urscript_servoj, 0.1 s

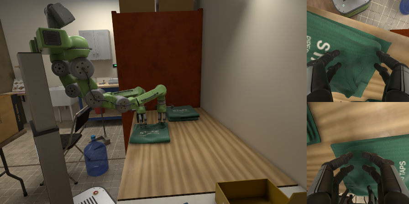R joints 9 13 42 49 148 120 -88, 617 -240 80, 15 13 -98, -74 -64 -20, 20, tips 18 -18 147, 18 18 147, -18 18 147, -18 -19 147. L joints -36 19 42 37 40 -119 -37, 511 -109 52, 1 0 -100, 40 92 0, 88, tips 18 52 146, 18 -52 146, -18 -51 147, -18 52 147. Torso joints 728. Base. Camera -188 -1091 533, 63 74 -25, 75 -65 -5
servoj([0.1490, 0.2335, 0.7367, 0.8582, 2.5810, 2.0933, -1.5445]) # right
rq_move(214) # right
set_thumb([0.018, -0.018, 0.147]) # right
set_index([0.018, 0.018, 0.147]) # right
set_middle([-0.018, 0.018, 0.147]) # right
set_ring([-0.018, -0.019, 0.147]) # right
servoj([-0.6230, 0.3238, 0.7290, 0.6427, 0.7013, -2.0832, -0.6516]) # left
rq_move(78) # left
set_thumb([0.018, 0.052, 0.146]) # left
set_index([0.018, -0.052, 0.146]) # left
set_middle([-0.018, -0.051, 0.147]) # left
set_ring([-0.018, 0.052, 0.147]) # left
set_torso([0.728])
set_base([0.000, 0.000, 0.0000])

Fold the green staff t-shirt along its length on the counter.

servoj([0.1326, 0.2453, 0.7297, 0.8427, 2.5613, 2.0970, -1.5347]) # right
rq_move(216) # right
set_thumb([0.018, -0.017, 0.147]) # right
set_ring([-0.018, -0.017, 0.147]) # right
servoj([-0.6194, 0.3180, 0.7362, 0.6498, 0.7087, -2.0973, -0.6838]) # left
rq_move(90) # left
set_thumb([0.018, 0.048, 0.147]) # left
set_index([0.018, -0.046, 0.147]) # left
set_middle([-0.018, -0.047, 0.147]) # left
set_ring([-0.018, 0.048, 0.147]) # left
set_base([0.000, 0.000, -0.0002])
